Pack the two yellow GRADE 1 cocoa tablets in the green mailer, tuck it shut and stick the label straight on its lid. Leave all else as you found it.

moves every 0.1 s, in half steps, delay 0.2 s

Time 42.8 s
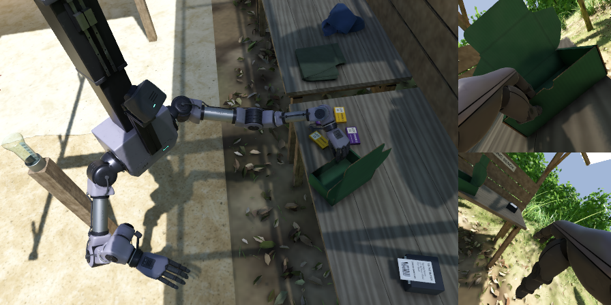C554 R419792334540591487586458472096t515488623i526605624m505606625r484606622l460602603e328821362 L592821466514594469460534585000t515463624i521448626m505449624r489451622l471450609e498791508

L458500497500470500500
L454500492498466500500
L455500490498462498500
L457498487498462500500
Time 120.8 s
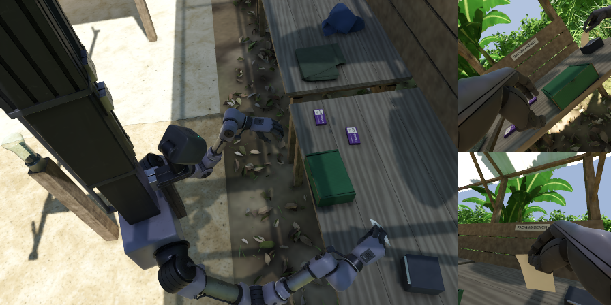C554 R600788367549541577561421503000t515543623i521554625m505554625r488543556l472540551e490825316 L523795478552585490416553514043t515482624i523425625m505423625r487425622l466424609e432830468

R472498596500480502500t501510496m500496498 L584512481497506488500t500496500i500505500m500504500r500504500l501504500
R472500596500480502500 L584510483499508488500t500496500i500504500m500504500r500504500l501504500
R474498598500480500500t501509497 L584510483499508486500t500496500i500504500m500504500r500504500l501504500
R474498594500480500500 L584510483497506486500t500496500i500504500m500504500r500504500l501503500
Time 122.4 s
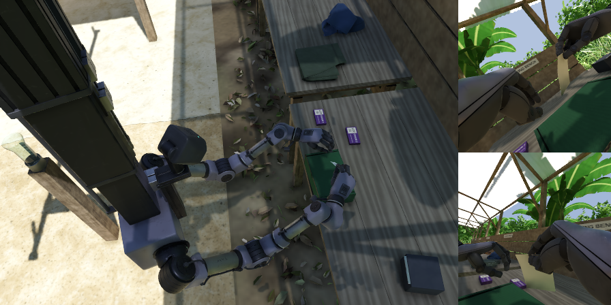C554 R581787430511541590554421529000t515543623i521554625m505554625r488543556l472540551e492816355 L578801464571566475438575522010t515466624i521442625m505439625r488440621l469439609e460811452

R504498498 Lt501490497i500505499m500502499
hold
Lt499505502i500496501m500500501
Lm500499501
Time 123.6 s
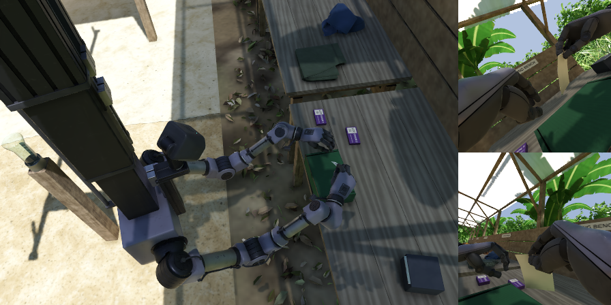C554 R581787430514541590555421527000t515543623i521554625m505554625r488543556l472540551e489816359 L579801465570566473439575524011t515466625i522440625m505440625r488440621l469439609e460811456

B500564458
B500569456
B499570456
B500568456
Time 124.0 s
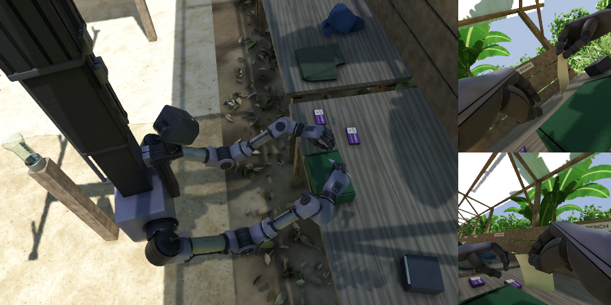C554 R578787433524541588558421521000t515543623i521554625m505554625r488543556l472540551e479816371 L580801467567566466442575530011t515466625i522440625m505440625r488440621l469439609e460811471

B500564458
B500562459
B499555464
B499548469
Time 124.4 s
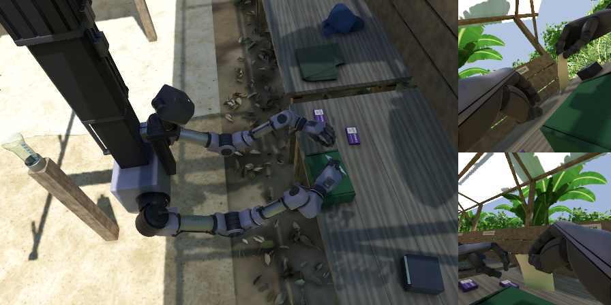C554 R574787438536541584560421513000t515543623i521554625m505554625r488543556l472540551e467816392 L581801472562566456447575538011t515466625i522440625m505440625r488440621l469439609e464811494

B500538476
B500528482
B500516489
hold
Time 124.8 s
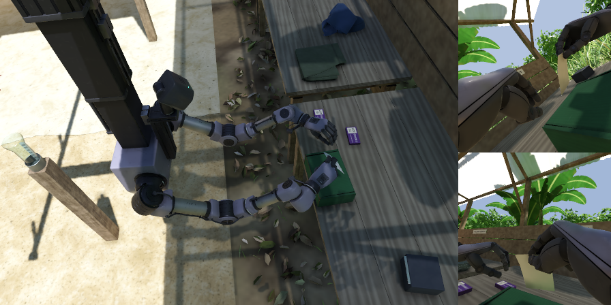C554 R573787441543541581561421508000t515543623i521554625m505554625r488543556l472540551e462816403 L582801474558566451450575543011t515466625i522440625m505440625r488440621l469439609e467811505

hold
hold
hold
hold
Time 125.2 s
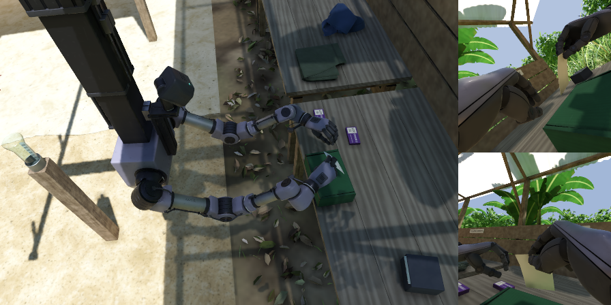C554 R573787441544541580561421507000t515543623i521554625m505554625r488543556l472540551e462816404 L582801474557566451450575543011t515466625i522440625m505440625r488440621l469439609e468811506

hold
hold
hold
hold
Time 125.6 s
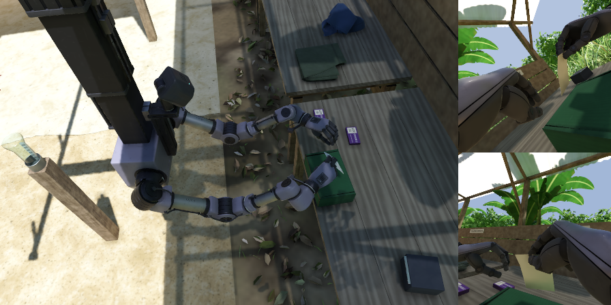C554 R573787441544541580561421507000t515543623i521554625m505554625r488543556l472540551e462816404 L583801474557566451450575543011t515466625i522440625m505440625r488440621l469439609e468811506

R512520501510506501500 L502500494
R522540502518510503500 L505502486
R516546501516510503500t502510496m500495498 L505502482
R506538498508506501500i499494498m500496498 L505502482
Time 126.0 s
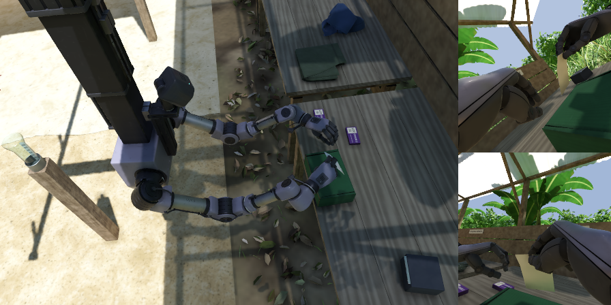C554 R574788441545539580561421504000t515543623i521554625m505554625r488543556l472540551e462816404 L583801474557566451450575543011t515466625i522440625m505440625r488440621l469439609e468811505

R490534497 L505502482
R478532496t501509496 L508504479
R472530498t501510496i499492497 L509510459
R474534498 L513516437
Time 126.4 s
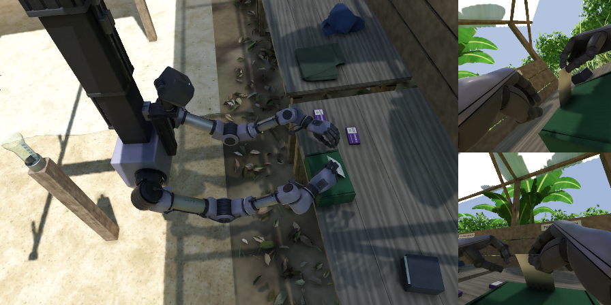C554 R575796441548534581562422495000t516543623i521554625m505554625r488543556l472540551e459819404 L584801470557566451451575543011t515466625i522440625m505440625r488440621l469439609e468810503

R478534496 L515524417
R480536496 L517528413
R482538497 L511530437
R486538499 L504532472
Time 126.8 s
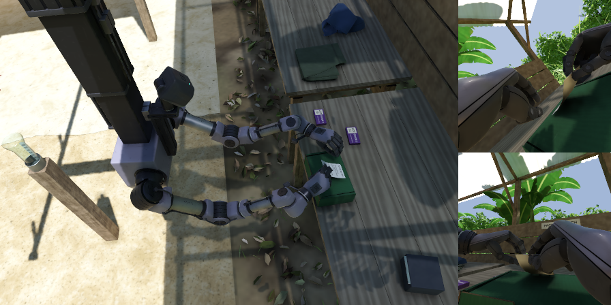C554 R570803441548534581562422495000t515543623i521554625m505554625r488543556l472540551e454825404 L586805458557566450450575543011t515466625i522440625m505440625r488440621l469439609e469806496

R492524501 L500528494
L500524500
L502514500
L500508500t500504501
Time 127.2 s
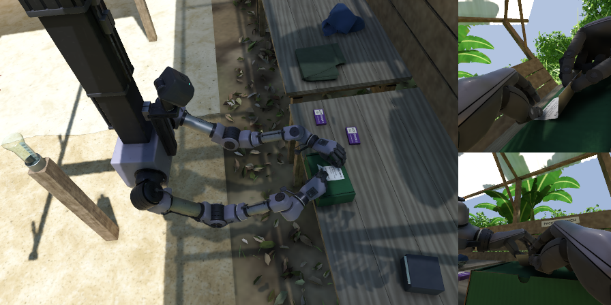C554 R567810440548534581562422495000t515543623i521554625m505555625r488543556l472540551e450829403 L588811449557566451451575543009t515464624i522440625m505440625r488440621l469439609e470804492

L498492500t499507502
L496482500500502502500t499508502
R500500500 L484482499500512500500t499508501
L472490498500524500500t500501500
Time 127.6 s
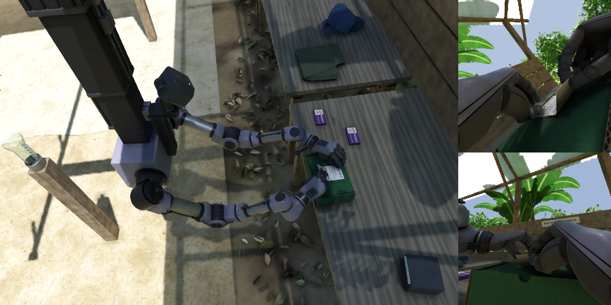C554 R567810440548534581562422495000t515543623i521554625m505554625r488543556l472540551e450829404 L588811449557566451450575543009t515464624i522440625m505440625r488440621l469439609e470804492

L462498497500532500500
L460500497500532500500t501497500
L472512498500526500500
L486522501500518500500
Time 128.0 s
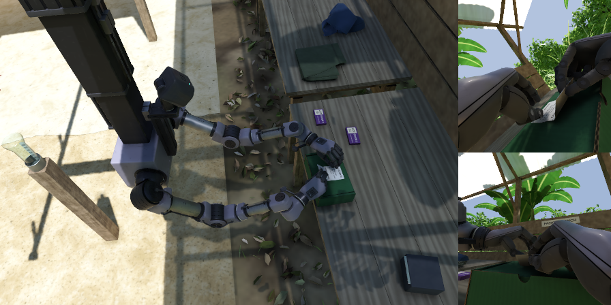C554 R567810440548534581562422495000t515543623i521554625m505554625r488543556l472540551e450829403 L583809448549566443457575550013t515468625i522440625m505440625r488440621l469439609e470804495

L496524502498510500500
L498526500t500503500
Rt502511496i499492497 L498522498t499506501
Rt502513494i499491496m500496498 Lt499510502
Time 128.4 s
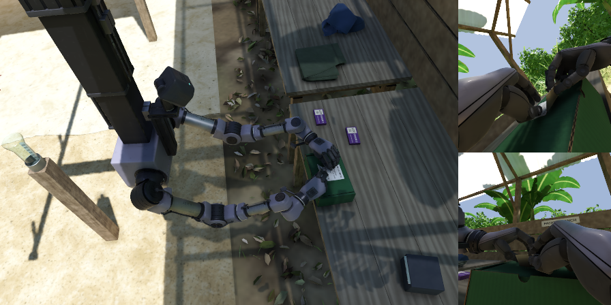C554 R567810440548534581562422495000t515543623i521554625m505554625r488543556l472540551e450829403 L579812448542565437465576555006t516461623i522440625m505440625r488440621l469439609e472802499

Rt503515494i499490496m500495498 Lt498513503
Rt503516493i499489496m500494498 Lt498515504
Rt502512495i499492497m500496498 L496514498t498517504
R500498500t501504498i500497499m500499499 L496518498t498518505
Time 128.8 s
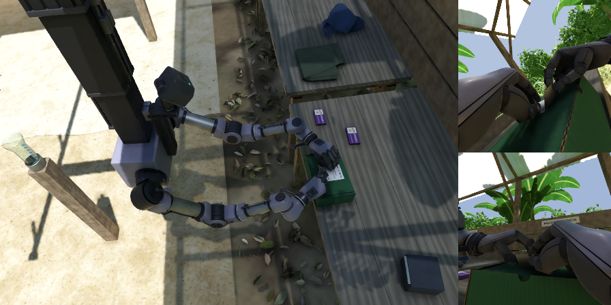C554 R567810440548534581562422495000t515543623i521554625m505554625r488543556l472540551e450829403 L579813448541565436465576555002t516457621i522440625m505440625r488440621l469439609e472802499

R500496500t500501500i500500499m500500499 L498524498t498520505
R500496500t500500499i500500499m500501500 L498524498502500502500t498522505
R500496500t501501500 Lt497524505
R502496500t501501499i500500501 Lt496526505
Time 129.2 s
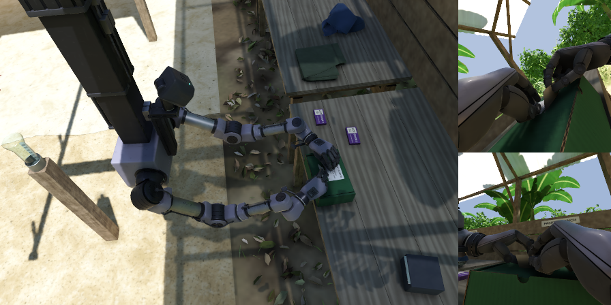C554 R568810440548534581562422495000t514542623i521555625m505553625r488543556l472540551e451828403 L579813448541565436465576555002t517457622i522440625m505440625r488440621l469439609e472802499

R504494498t501500500i500502500m500503500 Lt496528505
R506490500t502495500i501506500m500507500r500500501l500500501 Lt495529504
R506486500t502492500m500507500r500499505l500499504 Lt495530504
R502486500t503492500r500497506l500499504 Lt495532504
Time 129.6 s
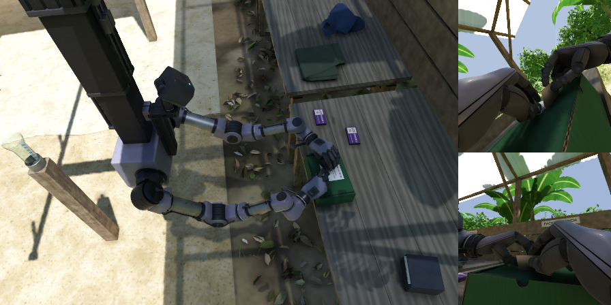C554 R569809440548534581562422495001t513540623i521556625m505555625r488543556l472540551e452827403 L579813448541565436465576555003t517458622i522440625m505440625r488440621l469439609e472802499

R496486500t503494500r500498507l500499505 Lt494532504
R494484500t504497500i500501500r500499505l500499504 Lt494533503
R492482499t505501500r500500504l500499504 Lt494534503
R492480499t506505500m500501500 Lt494535503
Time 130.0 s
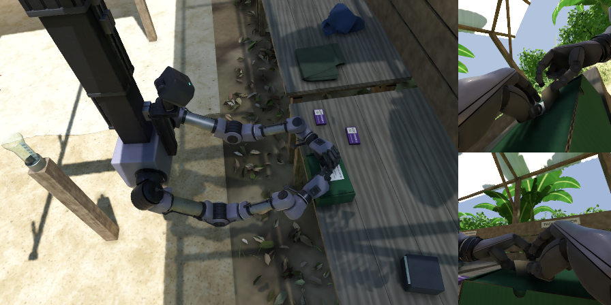C554 R570806440548534581562422496020t513527624i522562625m505561625r489540562l473539555e453826404 L579812448541565436465576555005t517460623i522440625m505440625r488440621l469439609e472802499

R490480501t507509500 Lt494535503
R490478501t508512499 Lt493536503
R490478499t510516498 Lt493537502
R490482499t511518498
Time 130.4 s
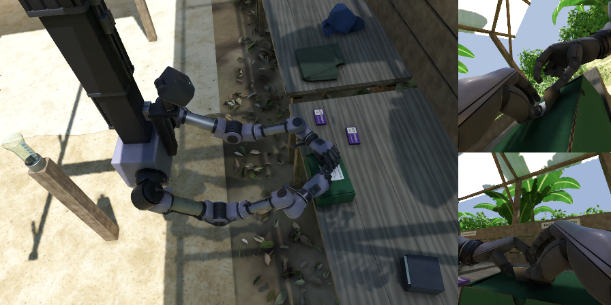C554 R570803440548534581562422496028t510519625i522562625m505562625r489540566l473538559e453826404 L579812448541565436465576555007t517462623i522440625m505440625r488440621l469439609e472802499

Rt512521497 Lt492536502
Rt513523496
hold
Rt498500500 Lt492535501
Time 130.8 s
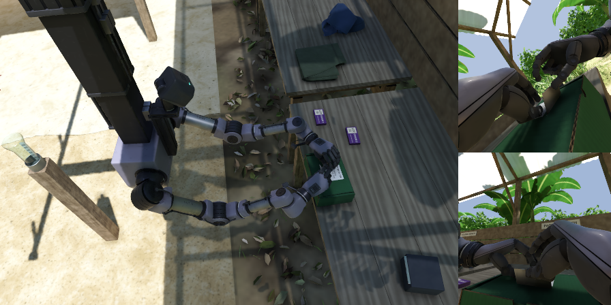C554 R569801440548533581562422495019t515528625i522562625m505562625r489540566l473538559e453826405 L579812448541565436465576555008t516463624i522440625m505440625r488440621l469439609e472801499

R496504500t494493502 Lt492534501
R494504500t494492502 Lt493533501
R492506499
hold
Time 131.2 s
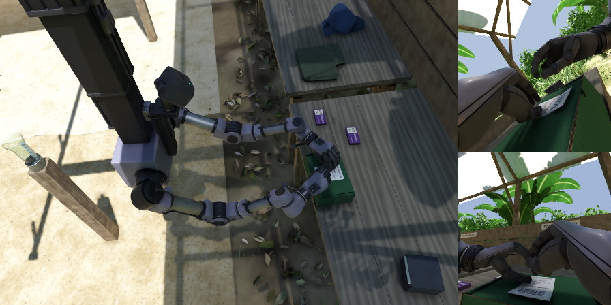C554 R569800440548534581562422495011t518536623i522562625m505562625r489540566l473538559e453826405 L579812448541565436465576555007t516462623i522440625m505440625r488440621l469439609e472802499

Lt493533503
Lt493534503
hold
Rt500498500i500501500 Lt493535503
R498502494492496497500m500501500
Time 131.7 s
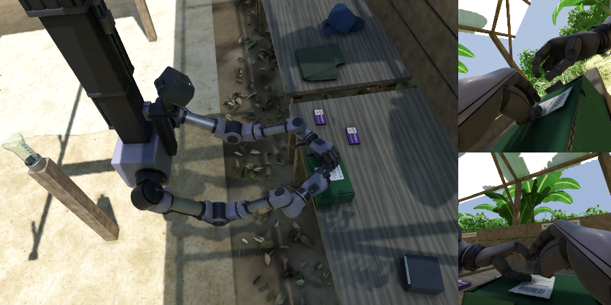C554 R568801440548534581562422495015t515532624i522562625m505562625r489540566l473538559e452827405 L579812448541565436465576555007t516462622i522440625m505440625r488440621l469439609e472802499

R501502482479492492500 L496528504t493536503
R504502470471490488500t500499500i500501500m500502500 Lt493535503
R504504470469488487500i500501500 L496528504
R504502472469488487500t500498500i500502500m500502500 L494528504
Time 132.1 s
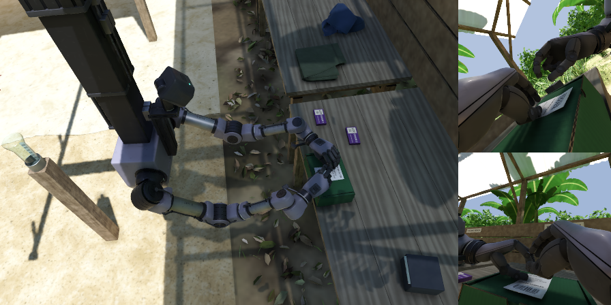C554 R569801436546541578558419508018t515530624i522563625m505564625r489540566l473538559e455824400 L579811447541565436465576555009t515464623i522440625m505440625r488440621l469439609e472802499

R504502474469488487500m500501500 L496526504
R504504474469488489500t500498500i500502500m500502500 L496526504
R504504472469488487500m500501500 L496524506
R504504472469488487500t500498500i500502500m500502500 L496522506
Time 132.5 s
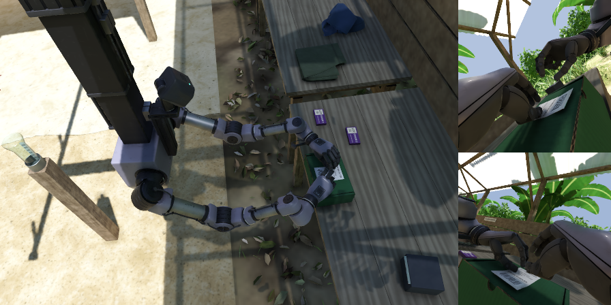C554 R570802430544554571549419531022t515528624i522565625m505565625r489540566l473538559e461818393 L579811447541565436465576555010t515465624i522440625m505440625r488440621l469439609e472802499

R504506474469488487500 L496522506
R508518477477492492500 L496522506
R510534477486496497500 L496520506t495531502
R507544483 L492520505
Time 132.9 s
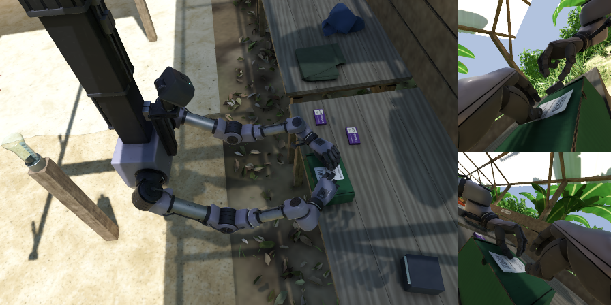C554 R572803425544564563539423550026t515527624i522567625m505567625r489540566l473538559e464812390 L579811447541565436465576554011t514466624i522440625m505440625r488440621l469439609e472802499

R502540494 L488520505t495529501
R498526502500500500500 L478522504
L466522501
R494510502 L458522499t499526501
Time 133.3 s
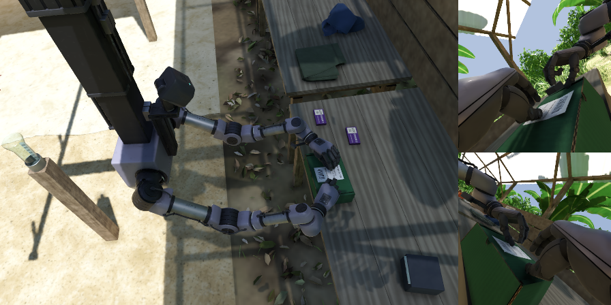C554 R574810422544565561538424553023t515529624i522567625m505567625r489540566l473538559e466809388 L578810447542565436465576555013t512468625i522440625m505440625r488440621l469439609e471804498

Rt499496501 L456522495t501525501
Rt499495501 L456524495502502504500t502523502
Rt499494501 L458522495t503522502
Rt499493501 L468522495t504521502
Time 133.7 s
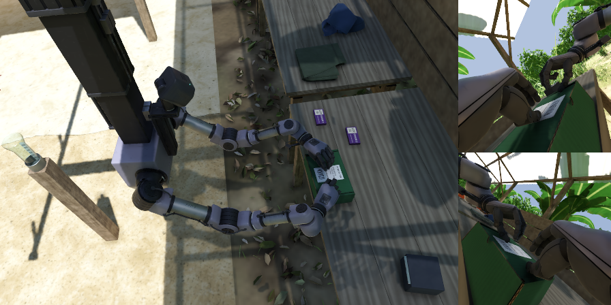C554 R574811422544566561538424553022t515530623i522567625m505567625r489540566l473538559e466809388 L572810447542565437466576555015t510470624i522440625m505440625r488440621l469439609e466812496

Rt499492501 L480522496t505520502
Rt499491502 Lt506519503
Rt499491502 Lt507519503
Rt499491502 Lt507518503
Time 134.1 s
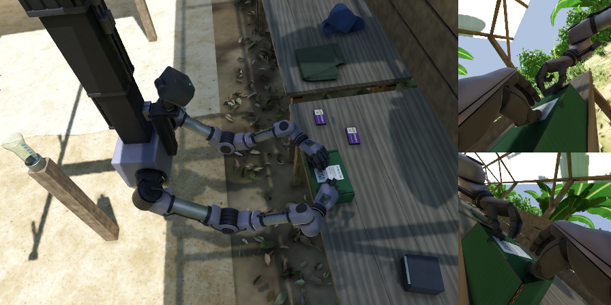C554 R574811422544565561538424553023t515530623i522567625m505567625r489540566l473538559e466809388 L568811446542565437466576556013t511468624i522440625m505440625r488440621l469439609e463816495

R494492500t499490502 L492500495t507518503
R494468500t499489502i500501500m500501500 L490472497t506519502i500498500m500498500r500498500l500498500
R485452489498502502500t499489501i500503500m500502500 L481454509502496504500t504518501i500497500m500497500r500496500l499497500
R474450478496506504500t500501499i500501500m500500501 L470448530504488506500t500507500i500499500m500499500r500499500l500499500
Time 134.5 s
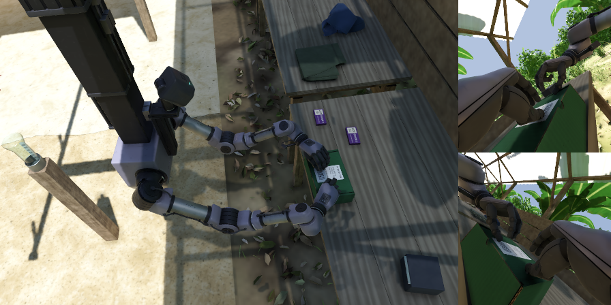C554 R573808422544566561538425553031t514521626i522567625m505568625r489540566l473538559e466808388 L567808446540566437465575556023t519478627i522440625m505440625r488440621l469439609e463816494

R461456463493510507500t501503499i500503500m500503500 L452452548507480509500t496491499i500497500m500497500r500497500l499497500
R448460452491512509500t501505499i500501500m500501500 L435460563509474511500t495485498i500498500l500498500
R438464443489514511500t500499499i500504500m500504499 L426462570509472513500t497491498i500495500m500495500r500495500l499495500
R436466441489516511500t500501500i500501500m500501500 L428464573509470513500t499494499i500499500m500499500r500499500l500499500
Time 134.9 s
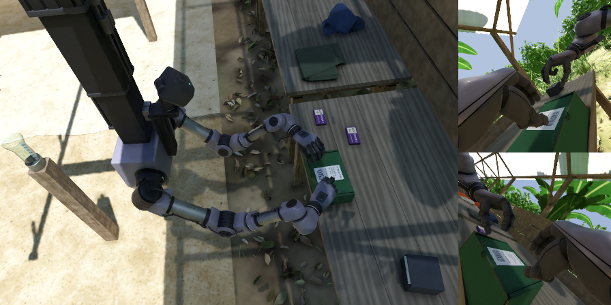C554 R567799416544570557544428554034t515521625i523570625m505570625r489540566l473538559e464812386 L559799454543570443456571555029t517481626i522437625m505437625r488437621l468436609e460819493

R435466439489516511500t500497500i500504500m500504500 L430462573511470513500t500501500i500496500m500496500r500496500l499497500
R435466439489514513500t500499500i500501500m500501500 L430464573513470513500t500499500i500499500m500499500r500499500l500499500
R437466439487514513500t500496500i500504500m500505500 L428464573513472513500t500503500i500496500m500496500r500496500l499496500
R437466437487516513500t500499500i500501500m500501500 L428464573511472515500t500500499i500501500m500501500r500501500l500500501
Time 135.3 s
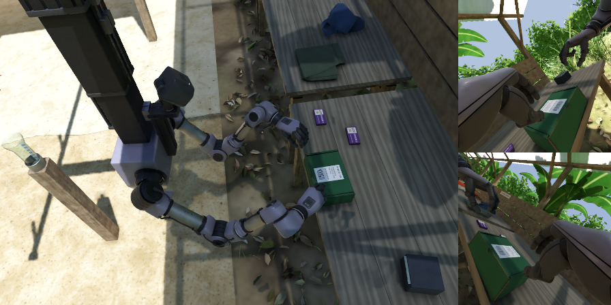C554 R554792403545577546555436554037t515521624i523573625m505573625r489540566l473538559e457818378 L545792469548577458440563548025t515473625i522433625m505433625r487433622l468432609e453826490

R435466437487516513500t500496500i500503500m500504500 L430462573511470515500t500503500i500497500m500497500r500497500l499497500
R435466439489514513500t500494500i501506500m500506500 L430462573511470513500t500506500i501494500m500494500r499494500l499495500
R455476456491510509500t500491500i501509500m500509500 L450474550509480511500t500509500i501491500m500490500r499491500l498491500
R481490480t500489500i501510500m500510500 L478490522t500511500i501490500m500489500r499490500l498491500
